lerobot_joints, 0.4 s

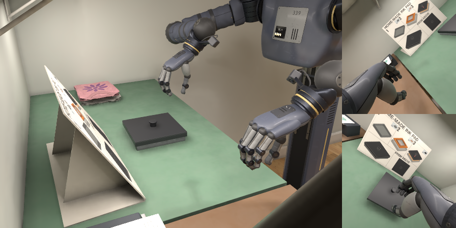R joints 69 34 -75 117 37 -97 84, 524 -95 156, 3 2 -100, 98 -17 3, 33, tips 15 23 124, 21 71 125, 4 71 125, -13 72 121, -27 73 109. L joints 55 71 -62 104 65 -41 17, 575 328 132, 16 -6 -99, -93 34 -17, 35, tips 15 -22 124, 21 -72 126, 4 -72 125, -13 -73 122, -28 -74 109. Torso joints 672. Camera 1016 710 483, -46 -79 -40, -86 51 -2
{"right_j1.pos": 68.9, "right_j2.pos": 33.7, "right_j3.pos": -74.6, "right_j4.pos": 116.9, "right_j5.pos": 36.8, "right_j6.pos": -97.1, "right_j7.pos": 83.8, "right_grip.pos": 35, "right_thumb_x.pos": 15.3, "right_thumb_y.pos": 22.6, "right_thumb_z.pos": 124.5, "right_index_x.pos": 21.1, "right_index_y.pos": 70.5, "right_index_z.pos": 125.3, "right_middle_x.pos": 4.1, "right_middle_y.pos": 71.2, "right_middle_z.pos": 125.2, "right_ring_x.pos": -12.6, "right_ring_y.pos": 71.8, "right_ring_z.pos": 121.5, "right_little_x.pos": -27.3, "right_little_y.pos": 73.3, "right_little_z.pos": 109.2, "left_j1.pos": 54.7, "left_j2.pos": 70.9, "left_j3.pos": -62.4, "left_j4.pos": 104.3, "left_j5.pos": 65.4, "left_j6.pos": -41.1, "left_j7.pos": 17.1, "left_grip.pos": 37, "left_thumb_x.pos": 15.0, "left_thumb_y.pos": -22.0, "left_thumb_z.pos": 124.1, "left_index_x.pos": 20.9, "left_index_y.pos": -72.0, "left_index_z.pos": 125.5, "left_middle_x.pos": 3.8, "left_middle_y.pos": -72.2, "left_middle_z.pos": 125.0, "left_ring_x.pos": -12.7, "left_ring_y.pos": -72.6, "left_ring_z.pos": 121.7, "left_little_x.pos": -27.9, "left_little_y.pos": -74.4, "left_little_z.pos": 109.4, "t1.pos": 671.9}

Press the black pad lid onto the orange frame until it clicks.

{"right_j1.pos": 69.1, "right_j2.pos": 33.5, "right_j3.pos": -74.3, "right_j4.pos": 117.7, "right_j5.pos": 37.5, "right_j6.pos": -98.2, "right_j7.pos": 84.0, "right_grip.pos": 35, "right_thumb_x.pos": 15.1, "right_thumb_y.pos": 22.3, "right_thumb_z.pos": 124.5, "right_index_x.pos": 21.1, "right_index_y.pos": 69.9, "right_index_z.pos": 125.2, "right_middle_x.pos": 4.1, "right_middle_y.pos": 71.3, "right_middle_z.pos": 125.3, "right_ring_x.pos": -12.6, "right_ring_y.pos": 71.8, "right_ring_z.pos": 121.4, "right_little_x.pos": -27.2, "right_little_y.pos": 73.5, "right_little_z.pos": 109.2, "left_j1.pos": 54.6, "left_j2.pos": 70.8, "left_j3.pos": -62.4, "left_j4.pos": 104.3, "left_j5.pos": 65.3, "left_j6.pos": -41.1, "left_j7.pos": 17.1, "left_grip.pos": 36, "left_thumb_x.pos": 15.2, "left_thumb_y.pos": -22.1, "left_thumb_z.pos": 124.1, "left_index_x.pos": 20.9, "left_index_y.pos": -72.0, "left_index_z.pos": 125.5, "left_middle_x.pos": 3.8, "left_middle_y.pos": -72.3, "left_middle_z.pos": 125.0, "left_ring_x.pos": -12.6, "left_ring_y.pos": -72.7, "left_ring_z.pos": 121.6, "left_little_x.pos": -27.9, "left_little_y.pos": -74.5, "left_little_z.pos": 109.4, "t1.pos": 671.9}
